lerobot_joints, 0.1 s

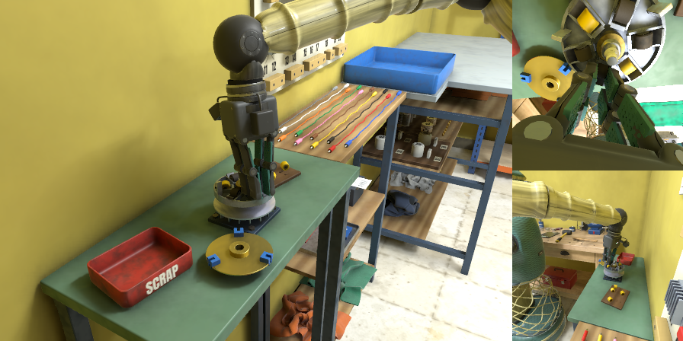R joints 130 39 54 100 -50 -79 -99, 710 -168 939, -16 13 -98, -58 -81 -1, 13. Torso joints 447. Camera 473 424 1294, 33 -83 -46, -93 -37 -1
{"j1.pos": 130.0, "j2.pos": 39.3, "j3.pos": 53.9, "j4.pos": 100.3, "j5.pos": -49.5, "j6.pos": -78.8, "j7.pos": -98.6, "grip.pos": 11, "t1.pos": 447.3}

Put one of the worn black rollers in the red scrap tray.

{"j1.pos": 130.7, "j2.pos": 39.2, "j3.pos": 54.1, "j4.pos": 99.4, "j5.pos": -48.9, "j6.pos": -79.9, "j7.pos": -99.1, "grip.pos": 0, "t1.pos": 447.4}
